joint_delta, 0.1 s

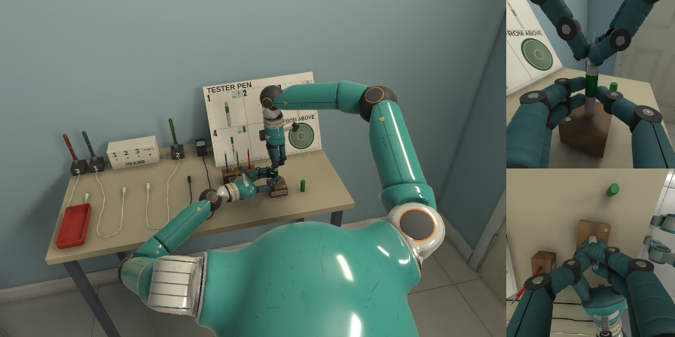R joints 138 42 -105 75 -60 79 42, 573 -56 125, 0 -2 -100, -98 -21 0, 0, tips 0 -8 145, 12 5 145, -12 9 146. L joints 60 41 -38 98 -70 22 -147, 567 -51 71, 34 -94 -5, -94 -34 0, 8, tips 0 13 145, 12 -12 146, -12 -12 146. Torso joints 389. Base. Camera -361 136 863, 78 -10 -62, -17 -98 -6

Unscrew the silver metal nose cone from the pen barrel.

R476507544505469518250500t500506497i500497499m500495498 L500500500499500500500492t500485493i500511496m500511495 B500500500
